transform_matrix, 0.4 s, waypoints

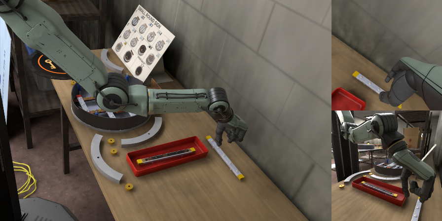R 750 306 94, 0 0 -100, 76 65 0, 18, tips 19 30 149, 20 82 150, 8 52 90, -13 49 79. Base. Camera 621 -714 908, -10 80 -59, 96 23 16
matrix: -0.647 0.762 -0.001 0.750 0.762 0.647 -0.002 0.306 -0.001 -0.002 -1.000 0.094; gripper: 0.018; thumb: 0.019 0.030 0.149; index: 0.020 0.082 0.150; middle: 0.008 0.052 0.090; ring: -0.013 0.049 0.079
base: 0.000 0.000 0.000

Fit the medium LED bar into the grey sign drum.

matrix: -0.647 0.763 0.003 0.748 0.763 0.647 -0.002 0.306 -0.003 0.001 -1.000 0.095; gripper: 0.019; index: 0.020 0.083 0.150
base: 0.014 0.000 -0.001
